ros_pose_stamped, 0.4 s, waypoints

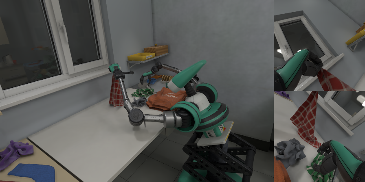R 679 -137 942, 17 9 -98, 86 46 20, 43, tips 15 18 124, 21 76 125, 4 76 125, -12 76 122, -28 78 110. L 770 143 1129, 72 -46 -52, -43 29 -85, 0, tips 14 -50 120, 22 -53 125, 4 -53 124, -13 -50 122, -28 -52 109. Base. Camera -232 1096 1442, 60 -72 -35, -79 -61 -9
right_pose: {position: {x: 0.6793, y: -0.1374, z: 0.9422}, orientation: {x: 0.511, y: 0.854, z: 0.086, w: 0.051}}
right_gripper: {position: 0.0427}
right_thumb: {thumb_x: 0.0149, thumb_y: 0.0181, thumb_z: 0.1243}
right_index: {index_x: 0.0212, index_y: 0.0757, index_z: 0.1255}
right_middle: {middle_x: 0.0039, middle_y: 0.0759, middle_z: 0.1254}
right_ring: {ring_x: -0.0124, ring_y: 0.0762, ring_z: 0.1218}
right_little: {little_x: -0.0278, little_y: 0.0783, little_z: 0.1095}
left_pose: {position: {x: 0.7699, y: 0.1433, z: 1.1295}, orientation: {x: -0.413, y: 0.768, z: -0.428, w: 0.237}}
left_gripper: {position: 0.0000}
left_thumb: {thumb_x: 0.0138, thumb_y: -0.0500, thumb_z: 0.1202}
left_index: {index_x: 0.0215, index_y: -0.0534, index_z: 0.1249}
left_middle: {middle_x: 0.0042, middle_y: -0.0532, middle_z: 0.1235}
left_ring: {ring_x: -0.0127, ring_y: -0.0502, ring_z: 0.1216}
left_little: {little_x: -0.0279, little_y: -0.0515, little_z: 0.1095}
base: {forward: 0.0000, left: 0.0000, turn_left: 0.000}

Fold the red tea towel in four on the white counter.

right_pose: {position: {x: 0.6604, y: -0.1428, z: 0.9567}, orientation: {x: 0.464, y: 0.880, z: 0.090, w: 0.043}}
right_gripper: {position: 0.0429}
right_thumb: {thumb_x: 0.0146, thumb_y: 0.0179, thumb_z: 0.1243}
right_index: {index_x: 0.0212, index_y: 0.0760, index_z: 0.1254}
right_middle: {middle_x: 0.0040, middle_y: 0.0761, middle_z: 0.1254}
right_ring: {ring_x: -0.0124, ring_y: 0.0766, ring_z: 0.1218}
right_little: {little_x: -0.0278, little_y: 0.0785, little_z: 0.1095}
left_pose: {position: {x: 0.7642, y: 0.1537, z: 1.1454}, orientation: {x: -0.416, y: 0.751, z: -0.445, w: 0.254}}
left_thumb: {thumb_x: 0.0181, thumb_y: -0.0671, thumb_z: 0.1111}
left_index: {index_x: 0.0203, index_y: -0.0400, index_z: 0.1187}
left_middle: {middle_x: 0.0047, middle_y: -0.0484, middle_z: 0.1215}
left_ring: {ring_x: -0.0126, ring_y: -0.0509, ring_z: 0.1211}
